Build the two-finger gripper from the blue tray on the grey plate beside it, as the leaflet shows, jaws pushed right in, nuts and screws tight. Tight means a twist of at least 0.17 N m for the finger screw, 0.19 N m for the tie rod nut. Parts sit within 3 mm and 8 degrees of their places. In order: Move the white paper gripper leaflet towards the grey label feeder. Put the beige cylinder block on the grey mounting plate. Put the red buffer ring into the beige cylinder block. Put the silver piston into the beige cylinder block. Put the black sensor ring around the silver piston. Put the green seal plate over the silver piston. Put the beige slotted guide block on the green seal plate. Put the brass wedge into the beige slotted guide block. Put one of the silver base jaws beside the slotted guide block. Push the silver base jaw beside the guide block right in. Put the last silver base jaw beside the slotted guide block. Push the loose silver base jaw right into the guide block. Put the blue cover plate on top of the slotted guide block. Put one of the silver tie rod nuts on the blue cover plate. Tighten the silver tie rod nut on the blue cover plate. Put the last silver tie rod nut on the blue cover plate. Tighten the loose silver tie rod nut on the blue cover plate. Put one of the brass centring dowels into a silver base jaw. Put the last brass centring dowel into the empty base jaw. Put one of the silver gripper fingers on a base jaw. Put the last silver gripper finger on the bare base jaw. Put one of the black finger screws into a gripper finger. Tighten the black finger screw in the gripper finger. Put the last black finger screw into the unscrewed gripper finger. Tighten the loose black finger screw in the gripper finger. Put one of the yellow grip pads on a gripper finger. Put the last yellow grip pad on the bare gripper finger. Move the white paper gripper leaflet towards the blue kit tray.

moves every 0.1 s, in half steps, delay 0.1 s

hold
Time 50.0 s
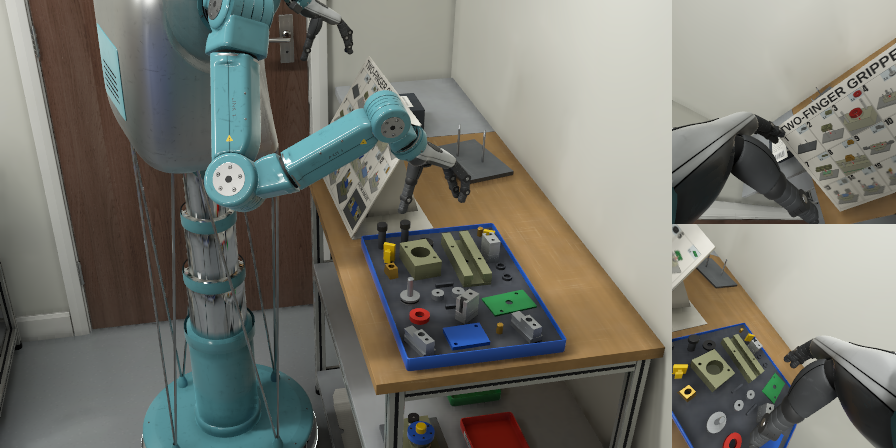C531 R536695600500600500590500543096t515488623i521606624m504606625e450675581 L487681755500600500410500457096t515512623i523394624m506394625e418687752

hold
Li501500500
Li502500500m501500500
Li502500500m502500500
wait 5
Le496494526
Le493482566
Le491470592
Le492460598
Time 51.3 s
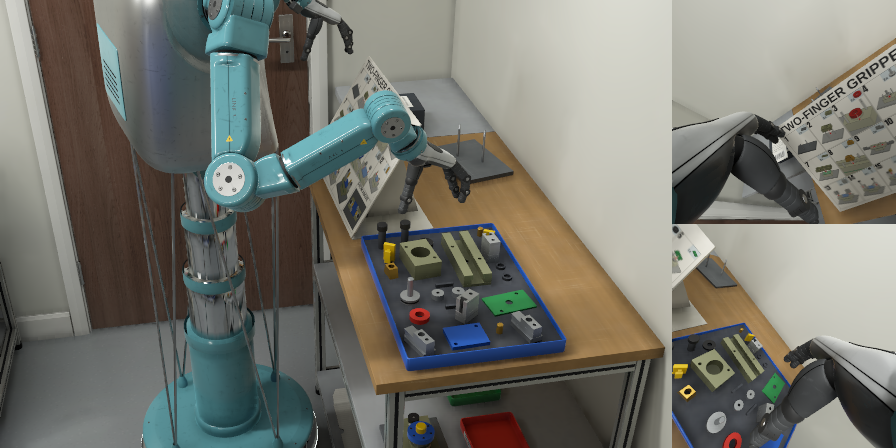C531 R536695600500600500590500543096t515488623i521606624m504606625e450675581 L487681755500600500410500457096t515512623i523394624m506394625e417683764

L500500500e495452594
Le497446588
Le500440582
Le502436576
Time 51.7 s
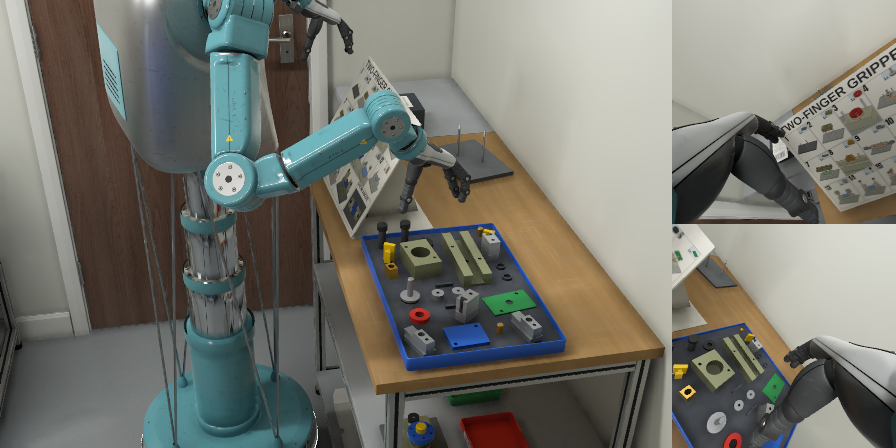C531 R536695600500600500590500543096t515488623i521606624m504606625e450675581 L487681755500600501410500457096t515512623i523394624m506394625e416672782

Le505432571
Le507428563
Le510426555
Le510426547
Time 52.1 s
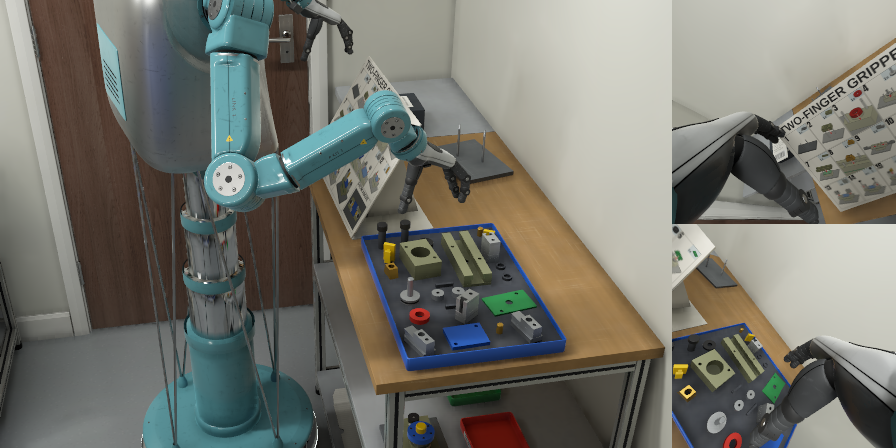C531 R536695600500600500590500543096t515488623i521606624m504606625e450675581 L487681755500600501410500457096t515512623i523394624m506394625e417661793

Le511426541
Le511432533
hold
hold
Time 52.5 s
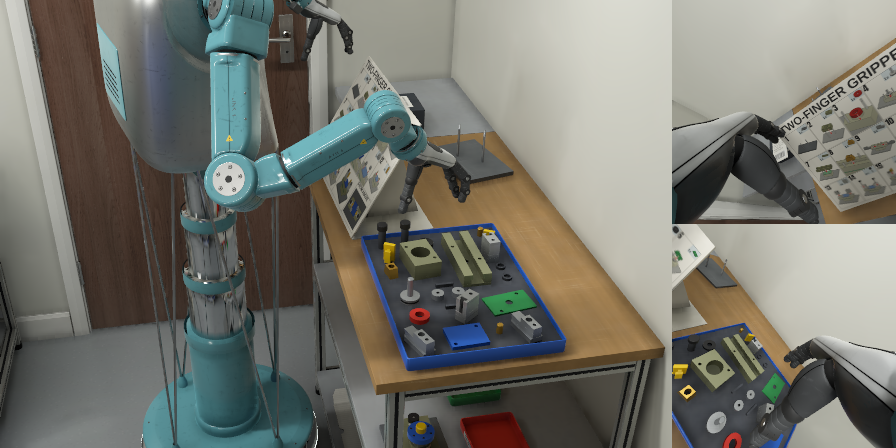C531 R536696600500600500590500543096t515488623i521606624m504606625e450675581 L487681755500600500410500457096t515512623i523394624m506394625e420645802

hold
hold
L521492486497504508500t500496501i500508501m500505500e533492493
L547484470495506514500t500490501i500514501m500511500
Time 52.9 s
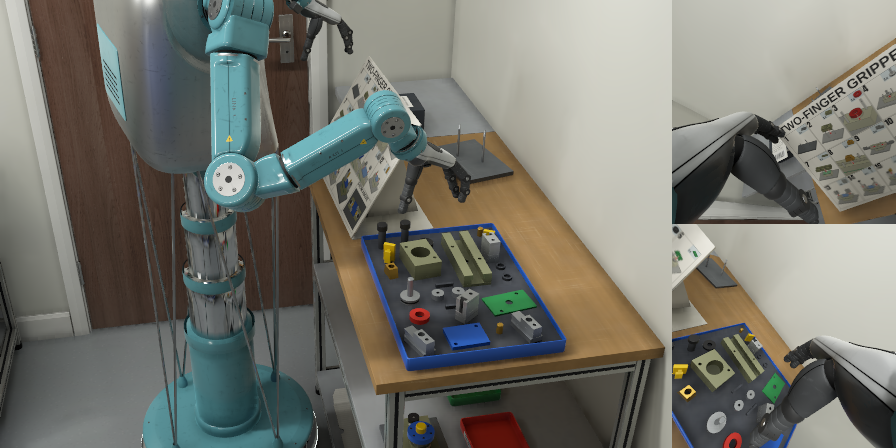C531 R536695600500600500590500543096t515488623i521606624m504606625e450675581 L488680754498600499409498458096t515511623i523397625m506395625e422644802

L572474453492508521500t500489501i501514500m500512500
L585472442492510527500t500487500i501511500m500512500
L589476437490512527500t500488500i500512500m500512500
L589488437490512527500t500488500i500513500m500512500
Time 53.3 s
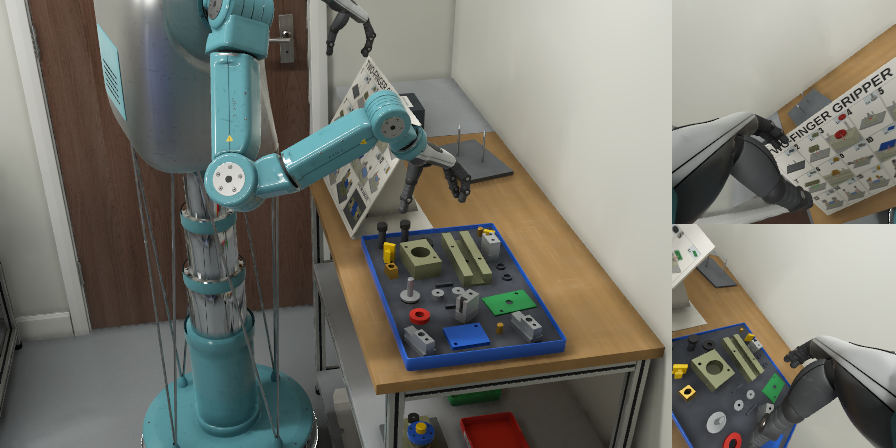C531 R536695600500600500590500543096t515488623i521606624m504606625e450675581 L502676745482598495409481464071t515497624i524413625m506409625e439642794

L585502440490512525500t500488500i500512500m500512500
L581514444492510523500t500489500i500505500m500512500
L578524448492510523500t500490500i500504500m500505500
L574528450492510521500t500497500m500505500
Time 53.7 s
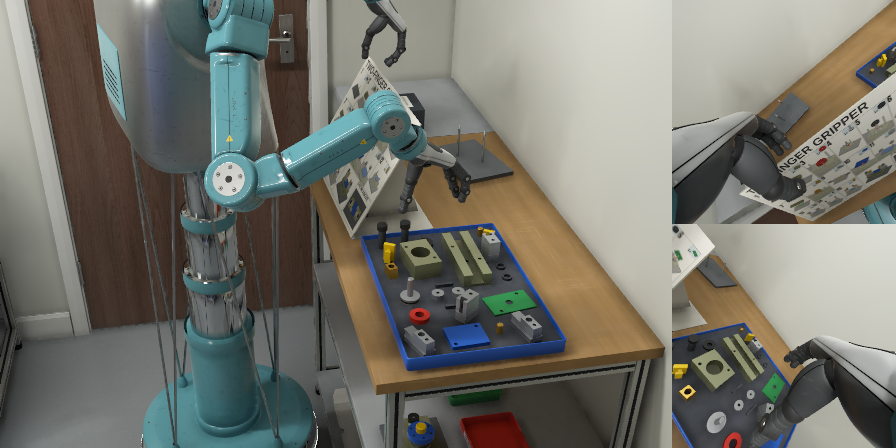C531 R536695600500600500590500543096t515488623i521606624m504606625e450675581 L521677731460591490413459474042t515482624i524425625m506425625e462638773

L561526459493508517500t500497500
L547520470495506512500t500497499i500502499m500503499
L525512486t501487498i499507499m500506498
L508506497500500500500t500498500i500501500m500501500
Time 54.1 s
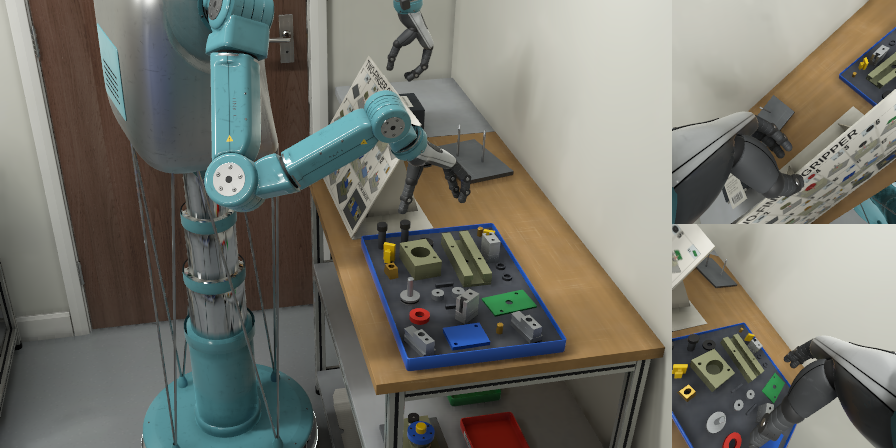C531 R536695600500600500590500543096t515488623i521606624m504606625e450675581 L530681724450586488416449480032t516476624i524430625m506429624e470634758

Lt500503501i500498501m501499501
Lt499506501
hold
Lm500499500
hold
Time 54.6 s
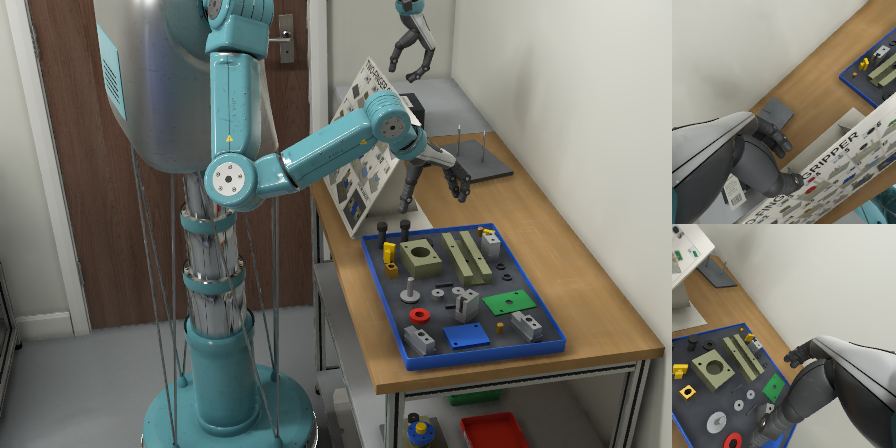C531 R536695600500600500590500543096t515488623i521606624m504606625e450675581 L531681724450586488416449480036t515479624i524428626m507428625e469635758

L496508500t500496500i500502500m500502500
L490520497t501488498i500506499m499506499
L484530497t500496500i500502500m500502500
L480534496t500502500i500501500
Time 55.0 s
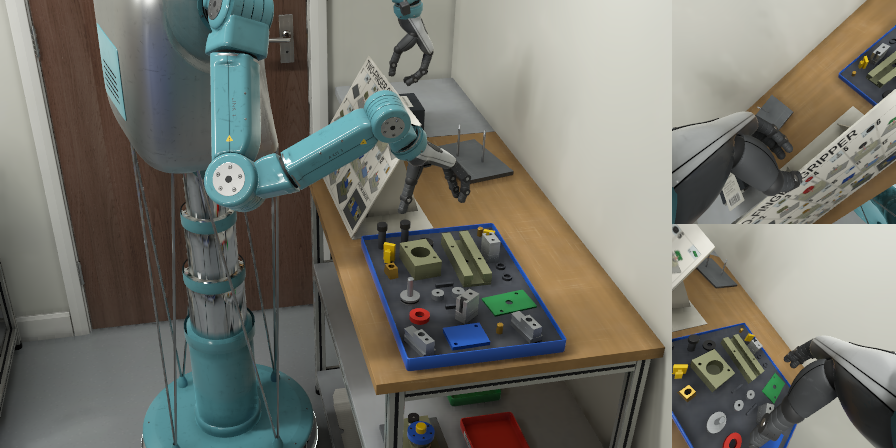C531 R536695600500600500590500543096t515488623i521606624m504606625e450675581 L529684723451586488416449480025t516472624i524431625m506431625e469636759

L478538496e487520515
L480538494
L480536496t500501500
L482530497
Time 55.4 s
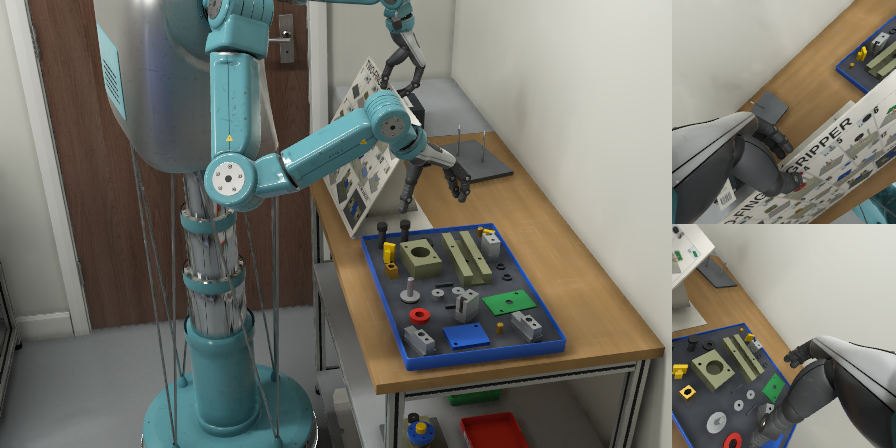C531 R536695600500600500590500543096t515488623i521606624m504606625e450675581 L524693722451586488416449480030t515476624i524431625m507430625e466642762

L488522497
hold
hold
L500500500
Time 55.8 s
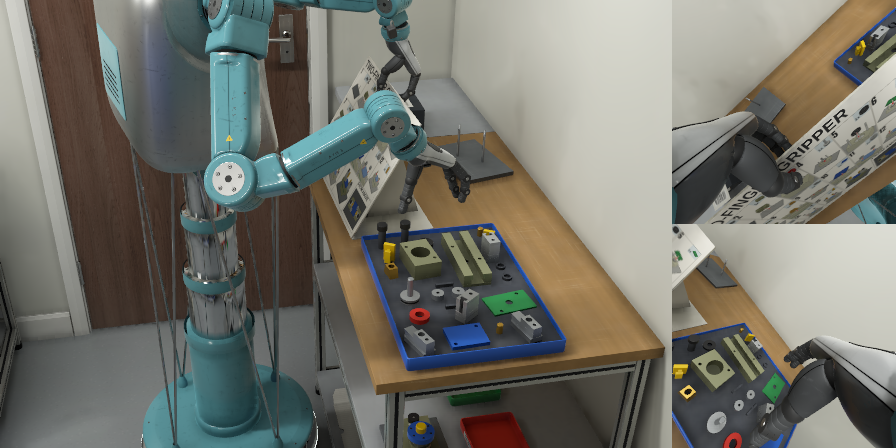C531 R536695600500600500590500543096t515488623i521606624m504606625e450675581 L523695722451586488416449480030t515476624i524431625m507430625e465644763

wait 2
Lt500496500i500505500m500505500
hold
Lt500496500i500505500m500505500
Lt500496500i500505500m500505500
Li500505500m500505500
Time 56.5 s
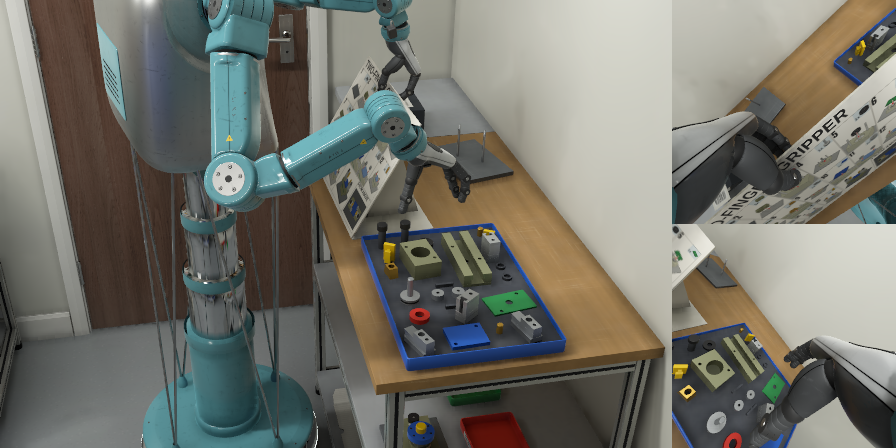C531 R536695600500600500590500543096t515488623i521606624m504606625e450675581 L523695722451586488416449480019t515471624i524437626m507437625e465644763

Lt500497500i500505500m500505500
Lt500496500i500506500m500505500
Li500506500m500505500
Lt500496500i500506500m500505500
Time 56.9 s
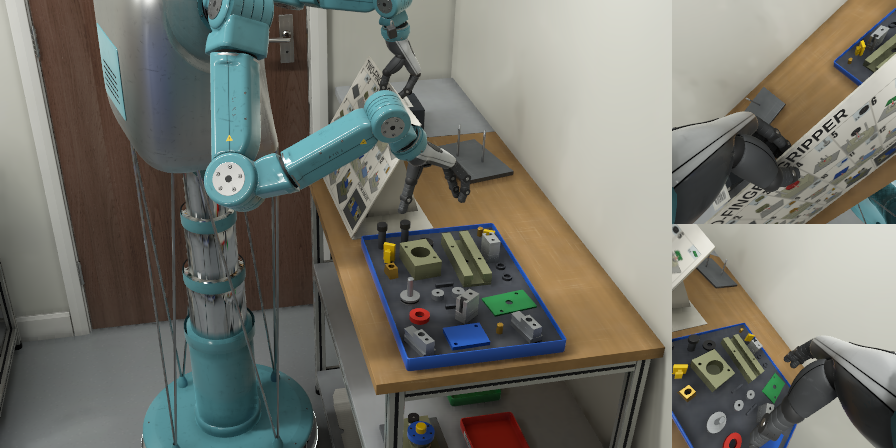C531 R536695600500600500590500543096t515488623i521606624m504606625e450675581 L523695722451586488416449480008t516467624i524444626m507443625e465644763

Lt500496500i500506500m500505500
Lt500496500m500505500
Lt500499500i500502499m500501500
Lt501490496i498506497m499504497
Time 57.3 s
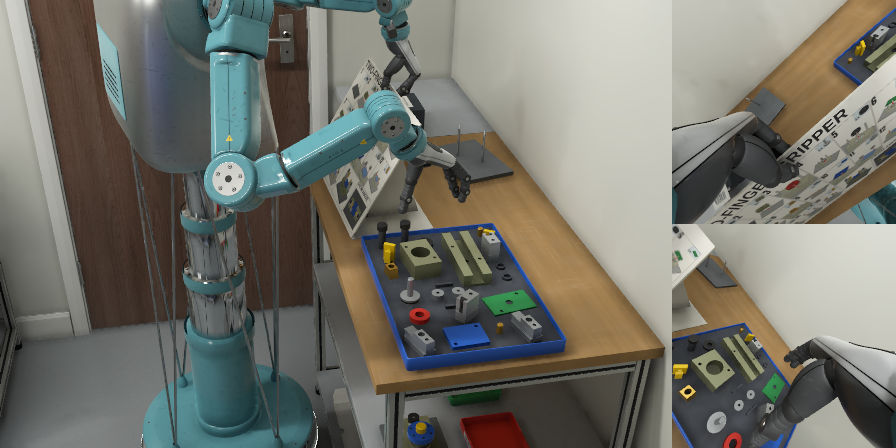C531 R536695600500600500590500543096t515488623i521606624m504606625e450675581 L523695722451586488416449480001t516464625i524449626m507448626e465644763

Lt502476490i496512495m499510494
Lt504465481i495517491m498515490
Lt505465481
L500500500t505464481i495518491m498514492
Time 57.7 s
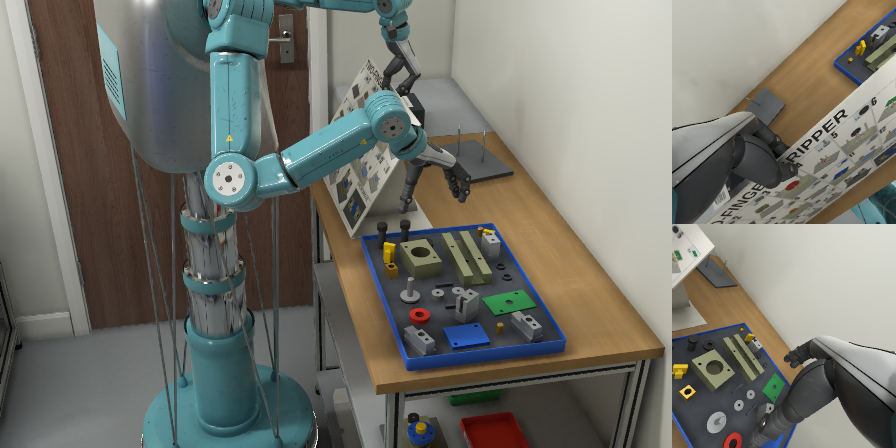C531 R536695600500600500590500543096t515488623i521606624m504606625e450675581 L523695722451586488416449480000t515462623i523451625m507450624e465644763

L498498500500500498500t505465482
L486492497500500494500
L470484494503500488500
L461478491503500484500
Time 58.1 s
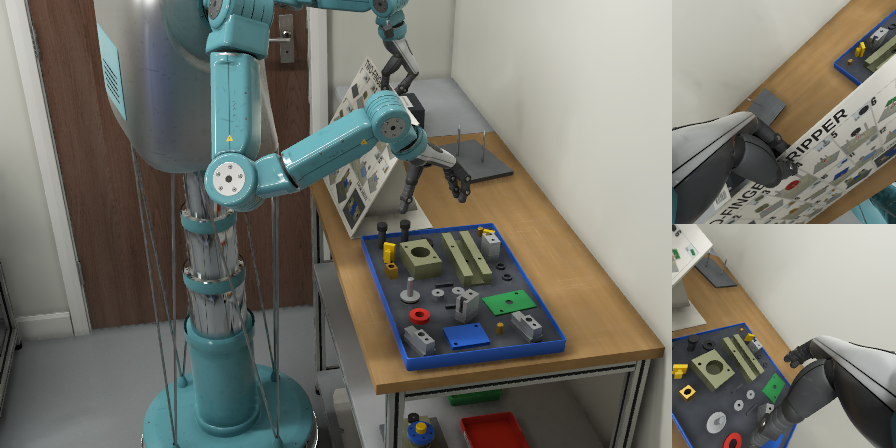C531 R536696600500600500590500543096t515488623i521606624m504606625e450675581 L520694721455589489414454479000t515462623i525450626m505450624e462645766

L459476491503500482500
L459478491503500484500
L459478489503500484500
L461476491503500486500
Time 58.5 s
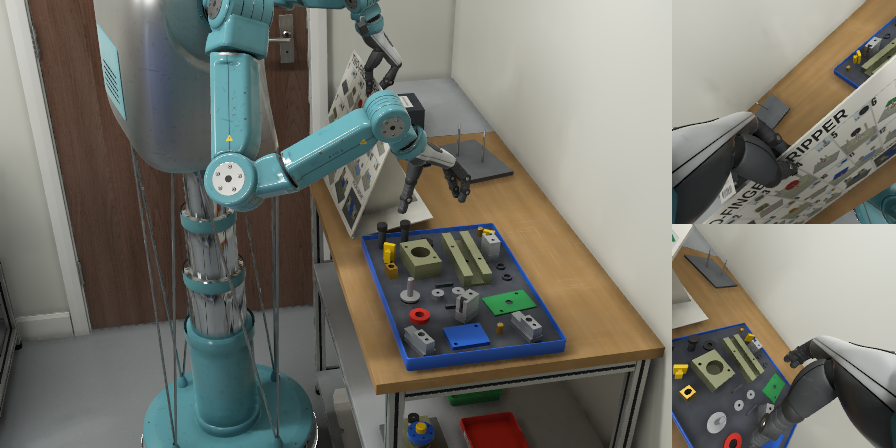C531 R536695600500600500590500543096t515488623i521606624m504606625e450675581 L512690719467594492409466478000t515462623i524450626m505450624e457647773

L466472495503502488500
L471474508503502492500
L474476524500502498500m499516491
L471484538500504502500
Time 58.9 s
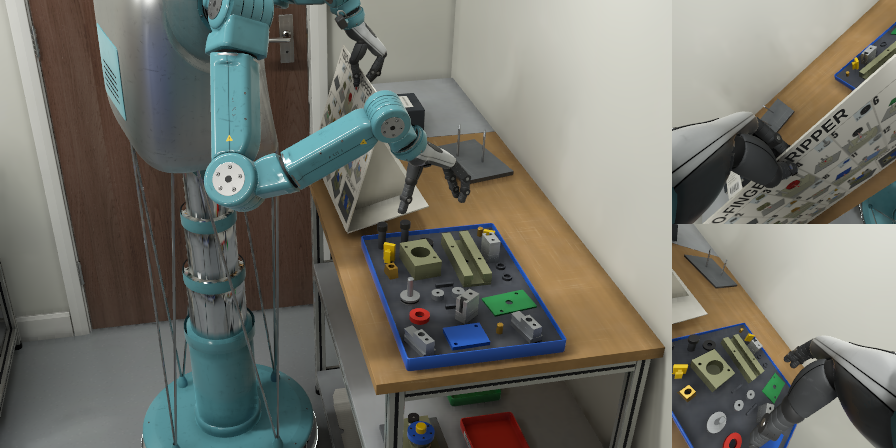C531 R536695600500600500590500543096t515488623i521606624m504606625e450675581 L506685720474596494406473478000t515462623i524451625m505450624e455647776

L469492544500506502500e469492544
L466498550e462492547
L468498554500504502500e456492547
L473498558e452492544
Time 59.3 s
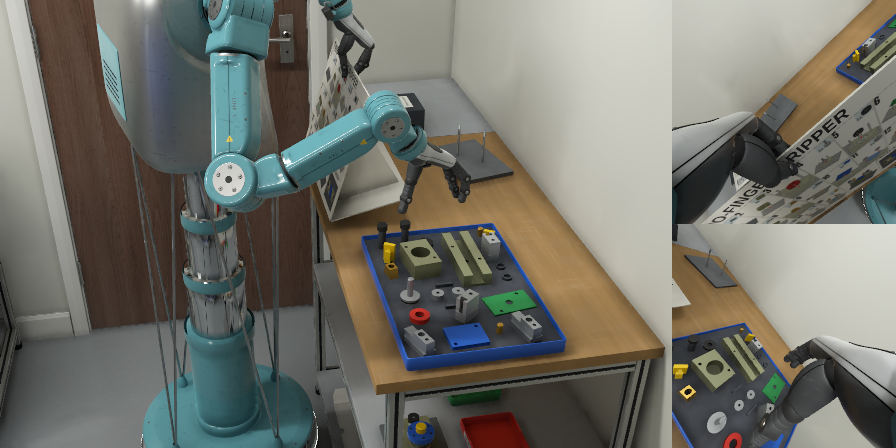C531 R536695600500600500590500543096t515488623i521606624m504606625e450675581 L499684730473596494406472481000t515462624i525451625m507450625e448646785

L479500563500502500500
L483500567
L487498569
L488498571500500502500
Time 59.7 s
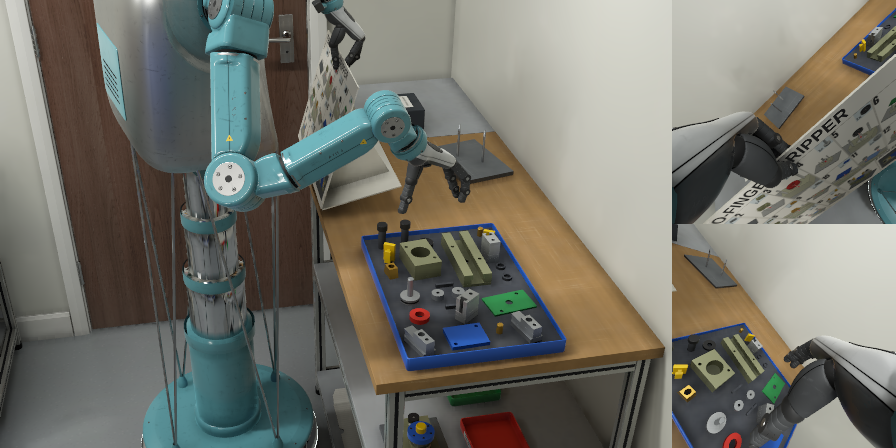C531 R536695600500600500590500543096t515488623i521606624m504606625e450675581 L494684745473596495405472483000t515462624i525451625m507450625e435644796

L488500571
L488500571
L486500571
L486500571
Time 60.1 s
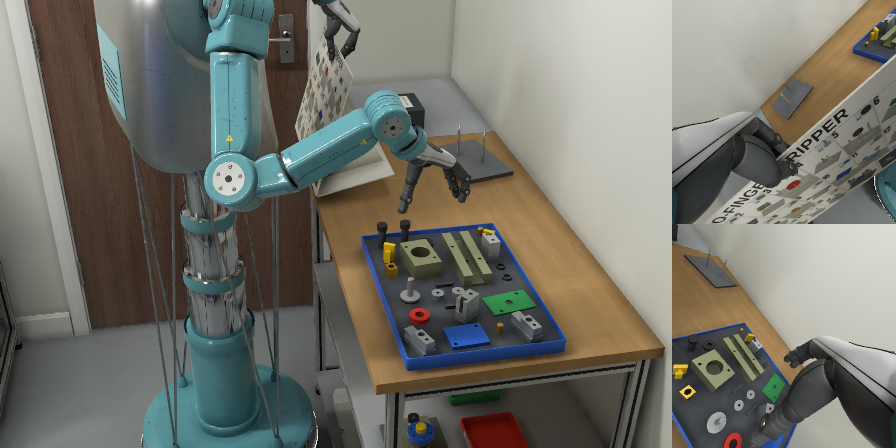C531 R536695600500600500590500543096t515488623i521606624m504606625e450675581 L492684760472596495406472483000t515462624i525451625m507450625e424641802

L489500569
L489500563
L492502554
L497512534
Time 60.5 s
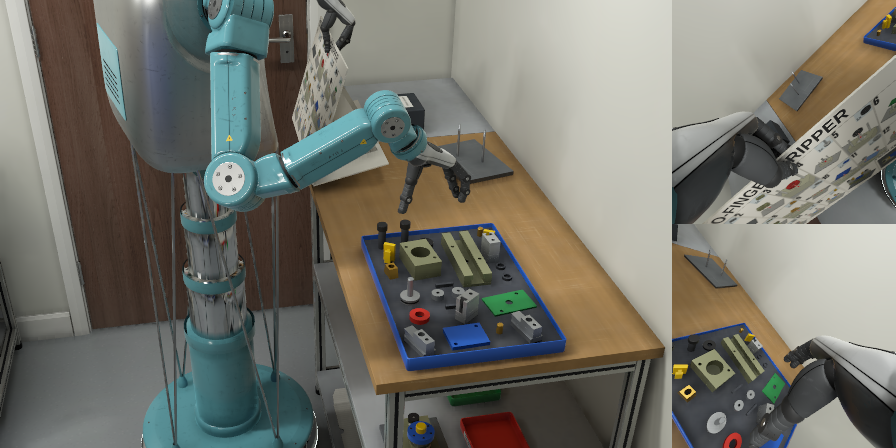C531 R536695600500600500590500543096t515488623i521606624m504606625e450675581 L489685774472596495406472483000t515462624i525451625m507450625e415638806

L505524516500500502500
L516524505499500508500
L528518504499500512500
L534514505499500514500e547500488
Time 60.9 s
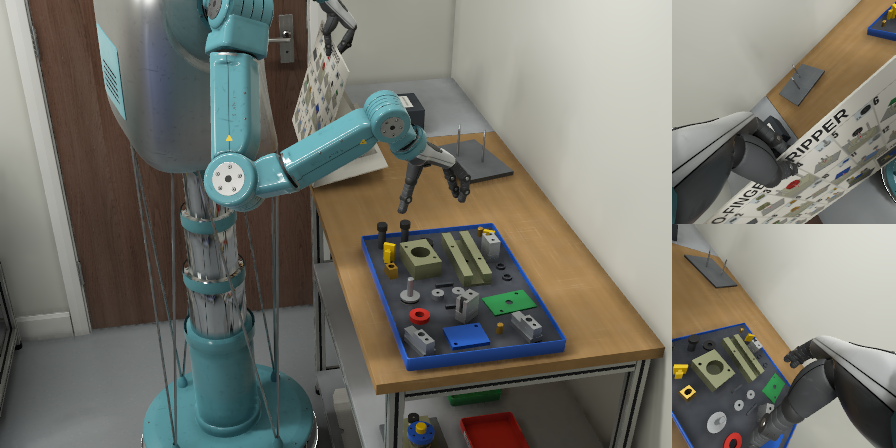C531 R536695600500600500590500543096t515488623i521606624m504606625e450675581 L492689776468594494407467483000t515462624i525451625m507450625e418640804

L534512505497500514500
L534512505497500514500
L532514504499500512500
L530514506499500512500
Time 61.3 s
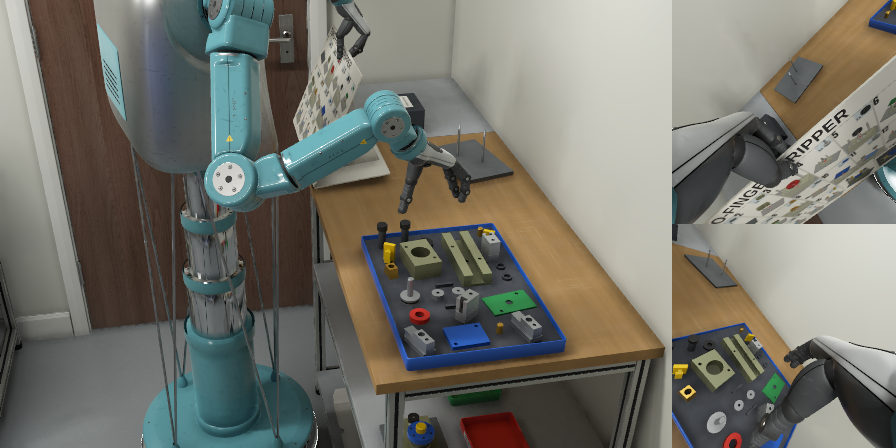C531 R536695600500600500590500543096t515488623i521606624m504606625e450675581 L499692777458591492411458484000t515462624i525451625m507450625e428640801

L528514506497500512500
L526514504497500512500
L522512504499500510500
L514506503
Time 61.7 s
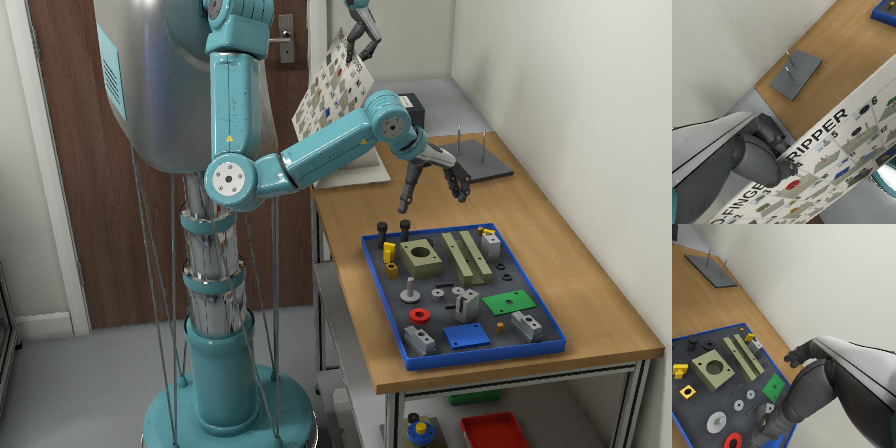C531 R536695600500600500590500543096t515488623i521606624m504606625e450675581 L504695778451587491415450484000t516462624i525450625m507450625e437641797

hold
L500500500
hold
hold
L500502500t502481493i496510496m499508496
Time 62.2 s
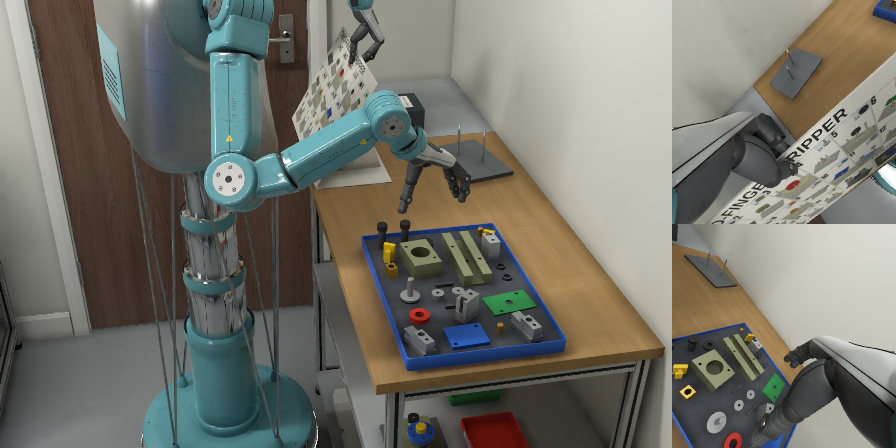C531 R536695600500600500590500543096t515488623i521606624m504606625e450675581 L505695778451587491415450484000t516462624i525450625m507450624e437641796

Lt500499500i500499500m500501500
Lt500501500m500499500
Lt500501499i501498500m500498500
Lt500501499i500498500m500498500
Lt500502500i500497500m500497500
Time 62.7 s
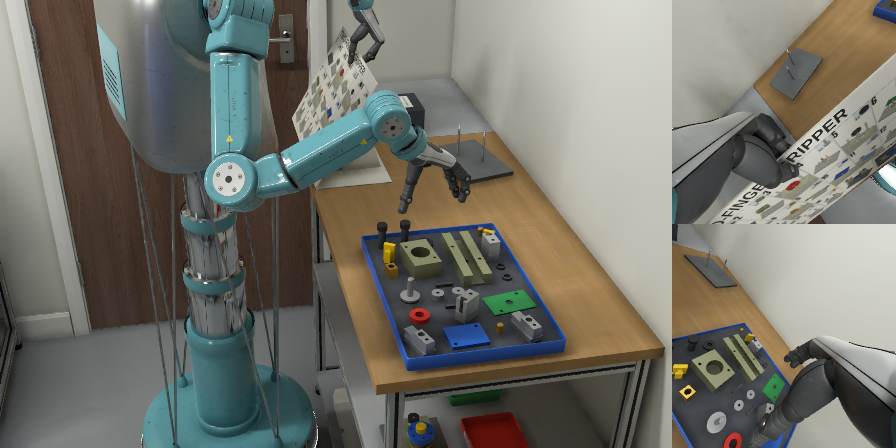C531 R536695600500600500590500543096t515488623i521606624m504606625e450675581 L505695778451586491415450484002t516465624i525448626m507448625e437641796

Lt500508500i500488500m500490500
Lt500513500i500487499m500485500
Lt500509501i499487500
Lt500503500
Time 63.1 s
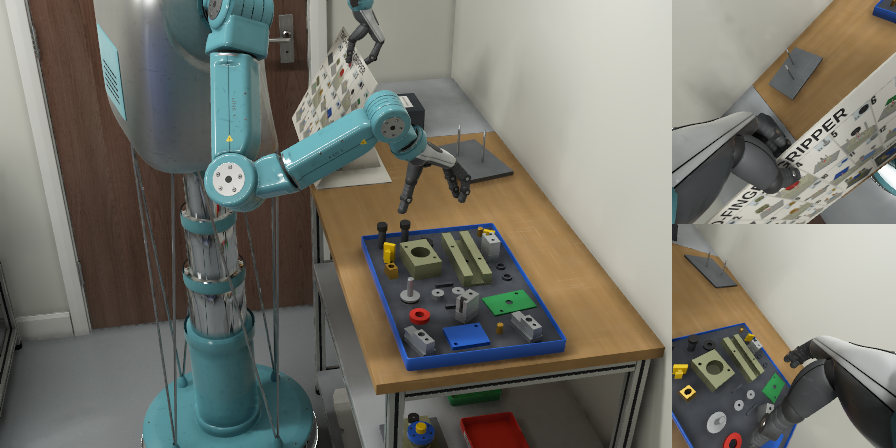C531 R536695600500600500590500543096t515488623i521606624m504606625e450675581 L505696778451586491415450484023t515474624i525437625m507436625e437641796

Lt500499500
Lm499499500
hold
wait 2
L510480503t500506501i500494500m500494501
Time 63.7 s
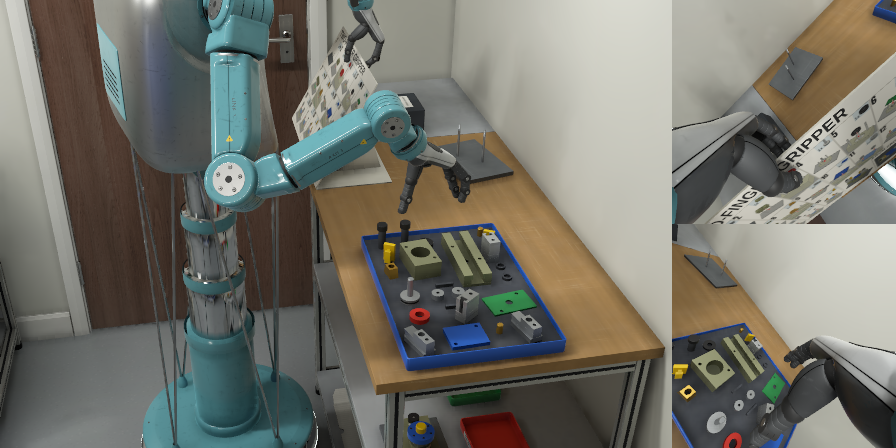C531 R536695600500600500590500543096t515488623i521606624m504606625e450675581 L505696778451586491415450484028t515475624i524432626m506432625e437641796

L522460504t500512501i500488500m500488501
L532446504t500516500i500484500m500484500
L532444502498504498500t500516500i500485500m500484500
L524446496497520488500
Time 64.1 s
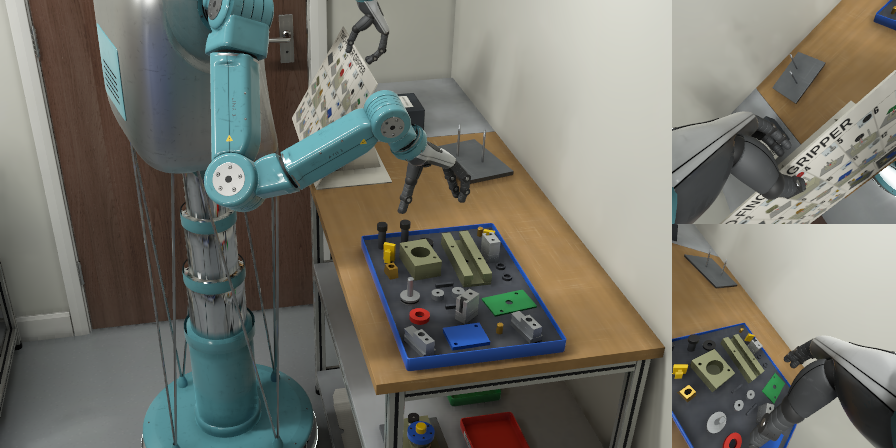C531 R536695600500600500590500543096t515488623i521606624m504606625e450675581 L509689779451586491415450484050t515485625i524420626m506421626e441638795

L513452489494538477500m500495500
L499464482492550469500
L492472479491554465500
L490478477491556465500
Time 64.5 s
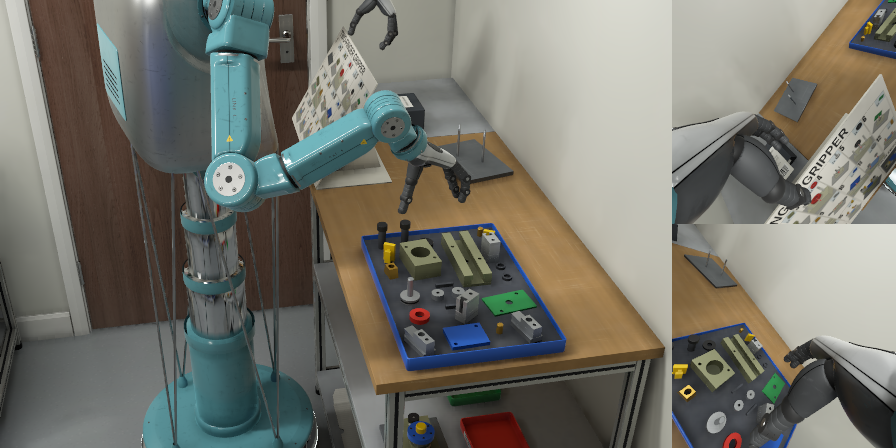C531 R536695600500600500590500543096t515488623i521606624m504606625e450675581 L512678777465594499407466512070t515496625i524411626m506410626e436636799

L490478479491556467500
L492480479491554467500e458504519
L491482481490548469500
L493486487492538477500
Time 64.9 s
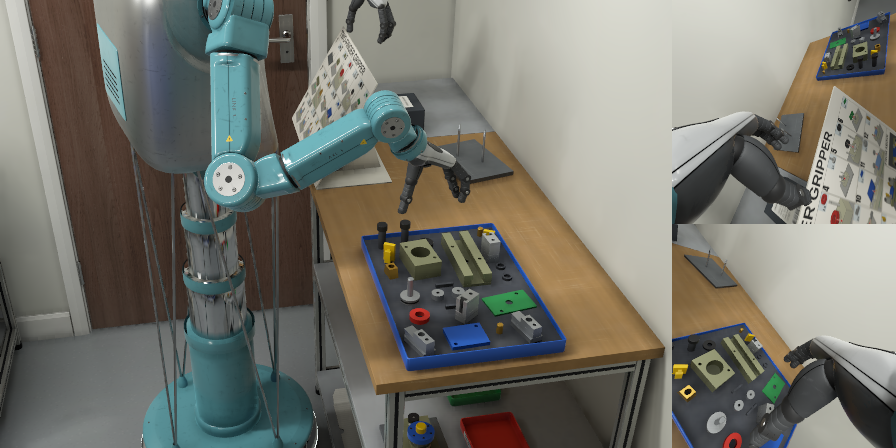C531 R536696600500600500590500543096t515488623i521606624m504606625e450675581 L511674772490599502414490550071t515496625i524411626m506410626e427637802

L495490492495526484500
L498496496499514492500
hold
L500500500
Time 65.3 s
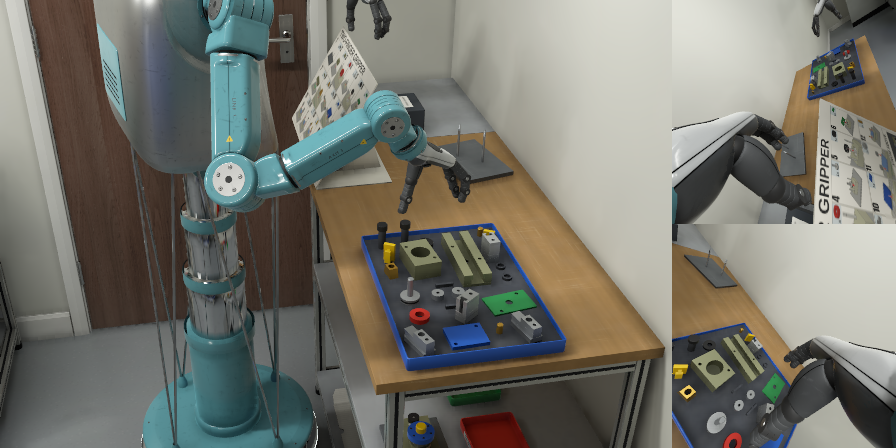C531 R536695600500600500590500543096t515488623i521606624m504606625e450675581 L511672771501600500423500564071t515496625i524411626m506410626e425638803

hold
hold
B500499498
B502496491
B504492482
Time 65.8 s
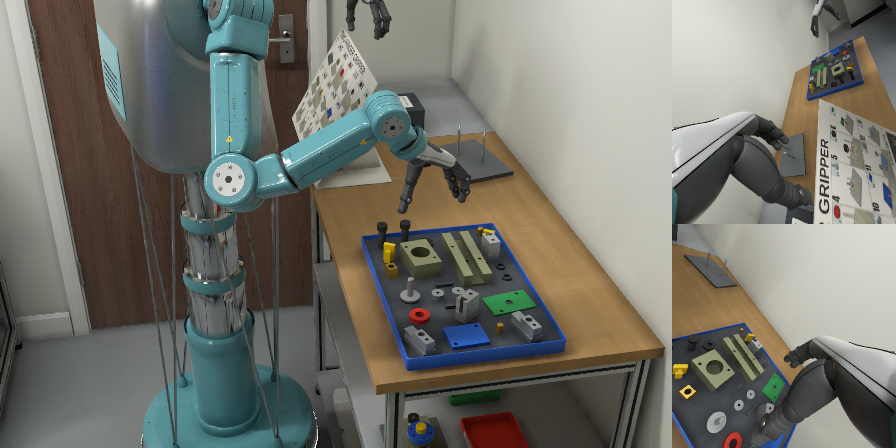C531 R536695599500600500591500542096t515488623i521606624m504606625e450675581 L511672770500600500423500564071t515496625i524411626m506410626e426638803

B506488473
B508483464
B509479455
B511476448
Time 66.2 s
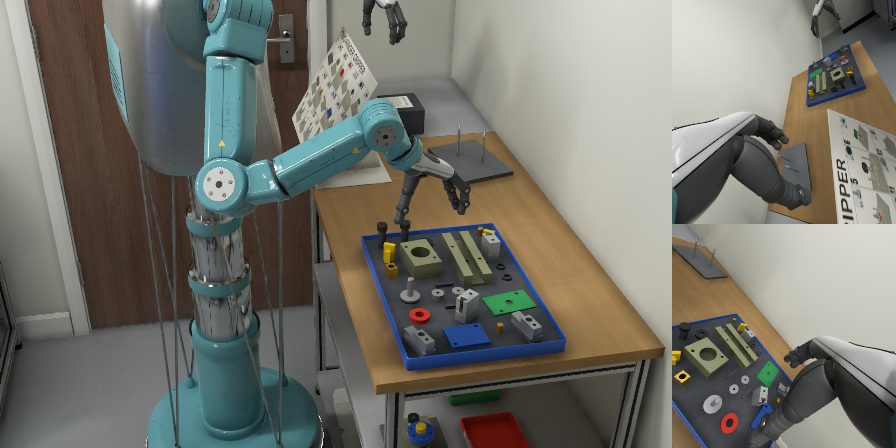C531 R533695584500600500594500533096t515488623i521606624m504606625e445675572 L525672757500600500430500571071t515496625i524411626m506410626e447638795

B512474441
B513471435
B513468430
B514466427
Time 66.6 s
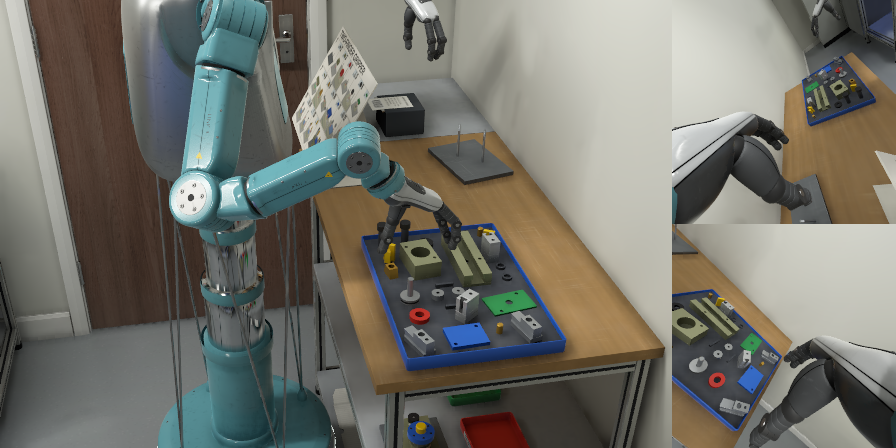C531 R523695555500600500599500515096t515488623i521606624m504606625e434675560 L548672726500600500445500583071t515496625i524411626m506410626e480638778

B515465424
B515464422
B515463421
B515464421
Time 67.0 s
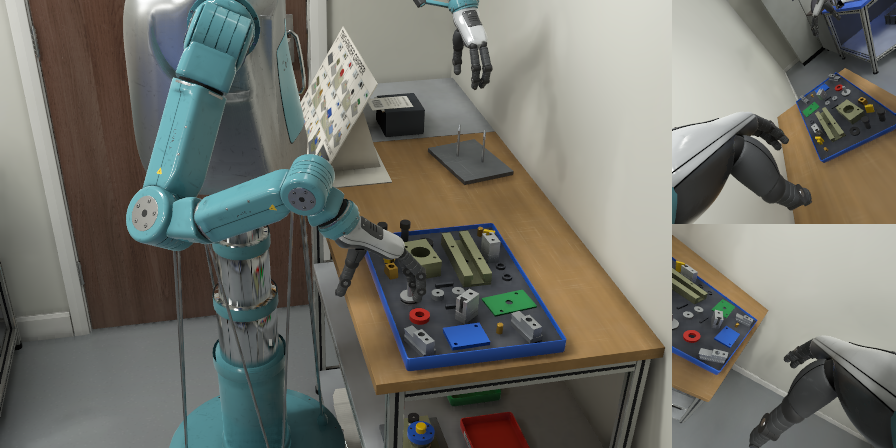C531 R503695522500600500600500491096t515488623i521606624m504606625e417675547 L568672682500600500466500594071t515496625i524411626m506410626e514638748

B514465423
B514466426
B514468430
B513471435
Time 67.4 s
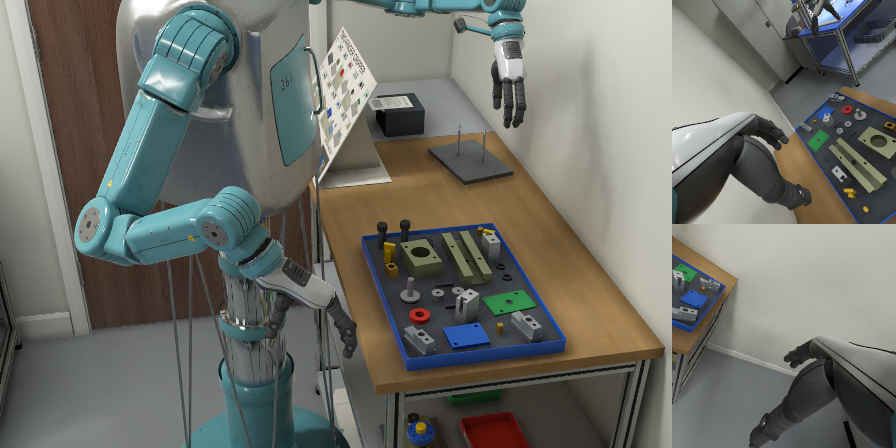C531 R476695495500600500595500468096t515488623i521606624m504606625e399675540 L576672635500600500489500599071t515496625i524411626m506410626e540638713

B511473441
B510476448
B509480456
B508484464
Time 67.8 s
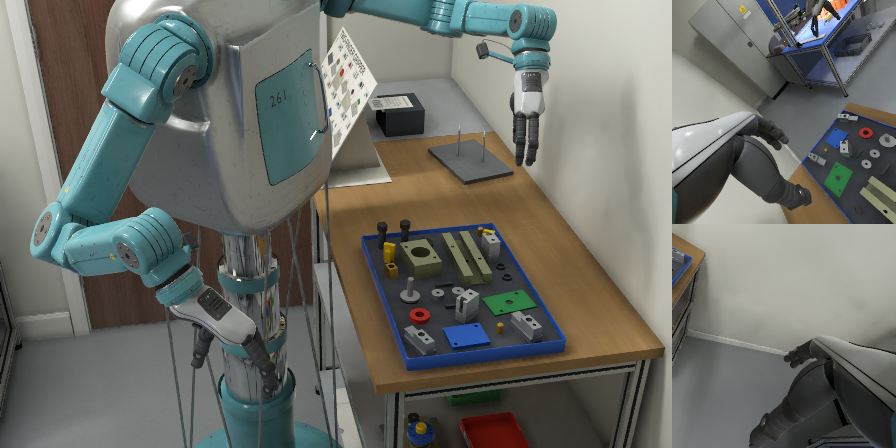C531 R452696479500600500588500452096t515488623i521606624m504606625e385675537 L575672600500600500507500600071t515496625i524411626m506410626e552638685

B506488472
B504492481
B502496491
hold
